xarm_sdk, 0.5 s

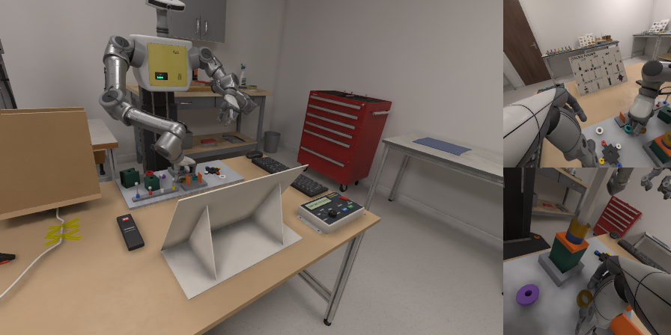R 648 -141 18, -10 -4 -99, -34 94 0, 22, tips 15 24 122, 17 77 124, 7 47 80, -11 44 71. L 597 80 244, 0 -41 -91, -100 0 0, 22, tips 15 -24 122, 17 -77 123, 7 -47 80, -11 -43 71. Base. Camera 1585 -525 557, -70 58 -42, 60 80 10
right.set_servo_cartesian([647.5, -141.3, 18.4, -179.9, -6.0, -159.8])
right.set_gripper_position(179)
right.move_thumb(15.3, 24.0, 122.1)
right.move_index(17.0, 76.8, 123.6)
right.move_middle(7.0, 47.5, 80.1)
right.move_ring(-10.9, 43.6, 70.9)
left.set_servo_cartesian([597.3, 80.1, 244.0, -179.9, -24.4, -90.0])
left.set_gripper_position(182)
left.move_thumb(15.3, -23.9, 122.5)
left.move_index(16.9, -77.4, 123.5)
left.move_middle(6.7, -47.1, 79.9)
left.move_ring(-10.6, -43.4, 71.3)
base.move(0.0, 0.0, 0.0)

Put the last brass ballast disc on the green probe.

right.set_servo_cartesian([647.7, -141.3, 18.4, -179.9, -6.0, -159.8])
right.set_gripper_position(127)
right.move_thumb(15.7, 27.3, 122.2)
right.move_index(18.0, 71.8, 123.6)
right.move_middle(7.0, 47.5, 80.2)
right.move_ring(-10.9, 43.4, 70.4)
left.set_servo_cartesian([597.4, 80.2, 244.0, -179.9, -24.4, -90.0])
left.set_gripper_position(183)
left.move_thumb(14.8, -23.1, 122.5)
left.move_index(16.7, -77.5, 123.5)
left.move_middle(6.7, -47.9, 79.1)
left.move_ring(-10.7, -44.1, 70.7)
base.move(0.0, 0.1, 0.0)
